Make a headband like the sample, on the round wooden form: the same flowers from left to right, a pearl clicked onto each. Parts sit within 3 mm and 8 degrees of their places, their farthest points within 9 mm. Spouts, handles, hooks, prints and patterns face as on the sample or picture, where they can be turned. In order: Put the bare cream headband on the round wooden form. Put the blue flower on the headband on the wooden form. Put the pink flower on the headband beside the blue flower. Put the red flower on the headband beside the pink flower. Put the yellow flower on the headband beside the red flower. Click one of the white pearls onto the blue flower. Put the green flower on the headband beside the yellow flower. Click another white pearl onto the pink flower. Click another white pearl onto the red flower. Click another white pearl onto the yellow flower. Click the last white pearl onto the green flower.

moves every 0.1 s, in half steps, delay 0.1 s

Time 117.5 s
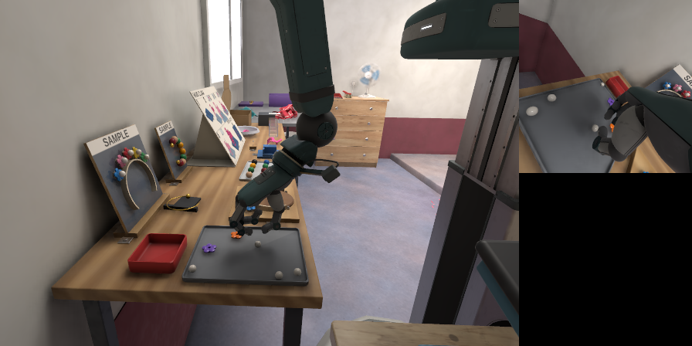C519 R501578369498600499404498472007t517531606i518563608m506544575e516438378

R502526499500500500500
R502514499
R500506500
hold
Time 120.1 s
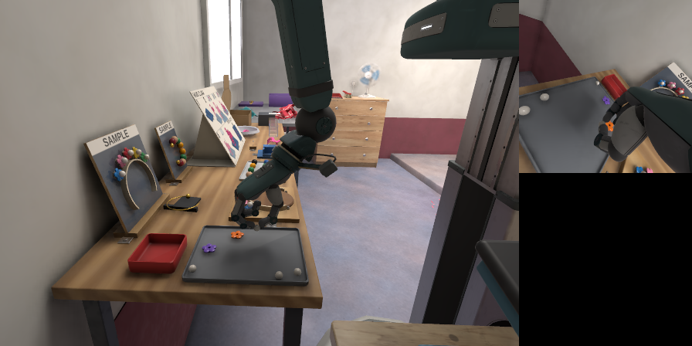C519 R500574373497600499403497477001t518534606i519556608m506544569e516435381

R476498606500530500500
R476500606502528499500
R476502606502528499500
R478504595500524500500
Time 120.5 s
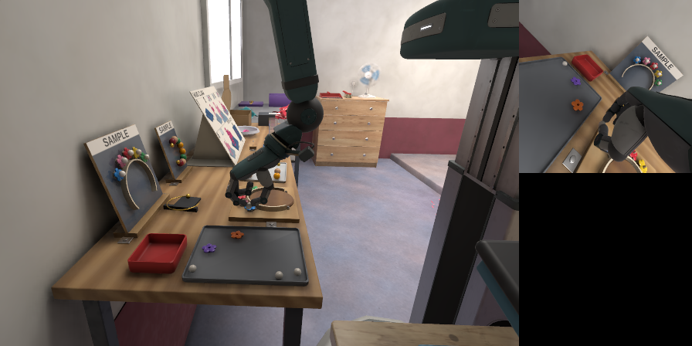C519 R495573394498600500400498497001t518534606i519556608m507544568e514433398

R484504574500520500500
R492504547500512500500
R496502521
hold
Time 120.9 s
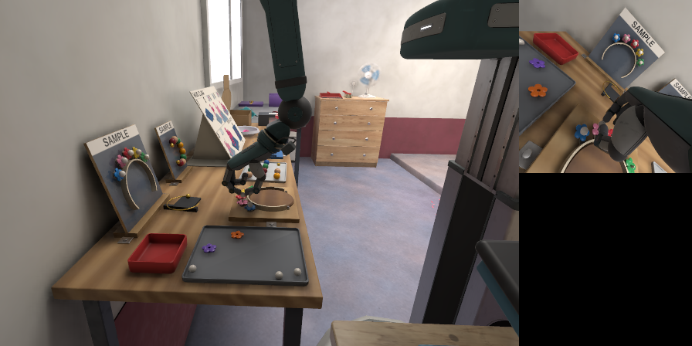C519 R491574409498600500401498512001t518534606i519556608m507544568e514434411

hold
R501500502
hold
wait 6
R501506502
